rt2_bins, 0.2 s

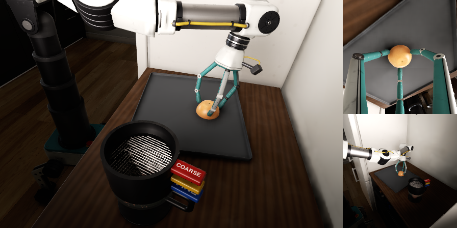R 650 -232 27, -19 -9 -98, -89 -41 21, 69, tips 0 -41 199, 36 21 200, -35 20 200. Base. Camera 541 -793 440, -2 77 -63, 100 7 5

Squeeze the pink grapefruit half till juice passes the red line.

0 128 128 128 128 128 128 178 128 127 128 128 128 128 127 129 128 128 128 128
